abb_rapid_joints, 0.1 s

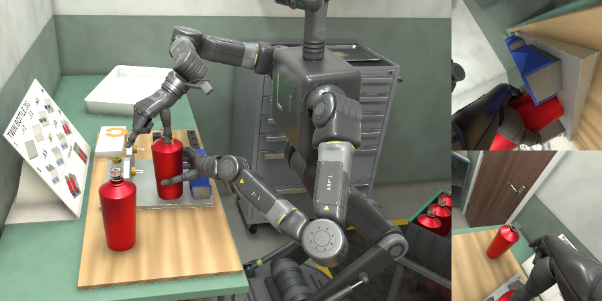R joints 106 7 -88 95 57 -69 67, 502 139 234, 18 10 -98, 86 47 21, 71, tips 14 -11 122, 15 106 124, 6 44 74, -10 40 66, -22 39 59. L joints 26 47 -46 132 21 -33 -52, 452 75 97, 95 -13 -30, 14 99 3, 70, tips 15 -3 125, 20 -90 128, 4 -85 126, -12 -87 122, -28 -99 105. Torso joints 249. Base. Camera 554 1194 762, -21 -86 -46, -98 21 5
T_ROB_R: MoveAbsJ [105.6,7.3,-88.3,95.1,57.1,-68.8,67.1], vmax, fine, tool0;
T_ROB_R: g_MoveTo 70.6;
T_ROB_R: Set_thumb [13.6,-10.7,122.5];
T_ROB_R: Set_index [15.2,106.0,123.6];
T_ROB_R: Set_middle [6.4,43.6,74.1];
T_ROB_R: Set_ring [-9.7,40.1,66.1];
T_ROB_R: Set_little [-21.7,38.9,59.3];
T_ROB_L: MoveAbsJ [25.7,47.1,-45.9,131.6,21.0,-32.7,-52.4], vmax, fine, tool0;
T_ROB_L: g_MoveTo 69.6;
T_ROB_L: Set_thumb [15.4,-2.9,125.2];
T_ROB_L: Set_index [20.3,-89.6,127.8];
T_ROB_L: Set_middle [3.5,-85.5,126.0];
T_ROB_L: Set_ring [-12.4,-86.5,122.1];
T_ROB_L: Set_little [-28.1,-98.6,105.4];
Set_torso [249.3];
Set_base [0.0,0.0,0.0];

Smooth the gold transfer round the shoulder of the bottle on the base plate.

T_ROB_R: MoveAbsJ [107.0,8.2,-89.1,97.5,57.6,-69.0,68.9], vmax, fine, tool0;
T_ROB_R: g_MoveTo 71.7;
T_ROB_R: Set_thumb [14.7,-12.0,122.7];
T_ROB_R: Set_index [15.5,106.4,123.2];
T_ROB_R: Set_middle [6.4,43.7,74.1];
T_ROB_R: Set_ring [-9.7,40.1,66.2];
T_ROB_R: Set_little [-21.5,38.8,59.3];
T_ROB_L: MoveAbsJ [26.1,47.2,-45.8,131.9,21.4,-33.1,-52.2], vmax, fine, tool0;
T_ROB_L: g_MoveTo 55.0;
T_ROB_L: Set_thumb [13.9,-54.7,116.3];
T_ROB_L: Set_index [20.2,-67.4,128.0];
T_ROB_L: Set_middle [4.5,-64.2,120.2];
T_ROB_L: Set_ring [-12.4,-89.7,121.6];
T_ROB_L: Set_little [-28.7,-95.6,106.4];
Set_torso [247.3];
